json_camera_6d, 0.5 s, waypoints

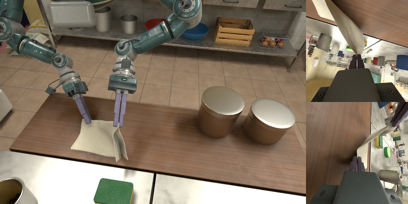R -229 65 711, 42 91 -4, -9 -1 -100, 2. L -101 60 583, -7 97 -25, 95 14 29, 3. Camera 1432, 3 -71 -70
{"right": {"position": [-0.229, 0.065, 0.711], "rotation": [0.904, -0.421, -0.075, -0.085, -0.006, -0.996], "gripper": 0.002}, "left": {"position": [-0.101, 0.060, 0.583], "rotation": [-0.311, 0.214, 0.926, 0.948, 0.140, 0.286], "gripper": 0.003}}

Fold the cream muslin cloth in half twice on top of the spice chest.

{"right": {"position": [-0.229, 0.065, 0.711], "rotation": [0.904, -0.421, -0.074, -0.085, -0.007, -0.996], "gripper": 0.000}, "left": {"position": [-0.134, 0.060, 0.558], "rotation": [0.068, 0.266, 0.962, 0.987, 0.124, -0.104], "gripper": 0.000}}
